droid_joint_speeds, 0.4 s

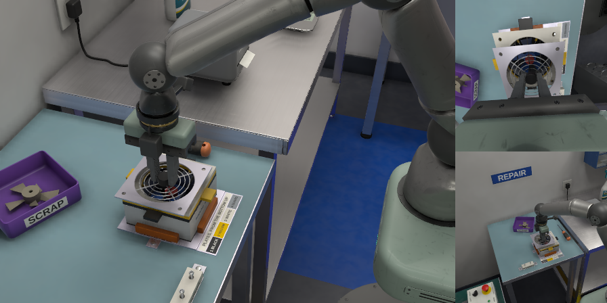R joints -29 27 -3 90 2 63 117, 528 245 915, 0 0 -100, -100 3 0, 23. Torso joints 398. Base. Camera 191 894 1586, 24 -72 -65, -95 -32 0

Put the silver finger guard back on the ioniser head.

[0.07, -0.03, -0.02, 0.11, 0.01, -0.08, -0.10, 1.00, 0.000, 0.000, 0.000, 0.000]
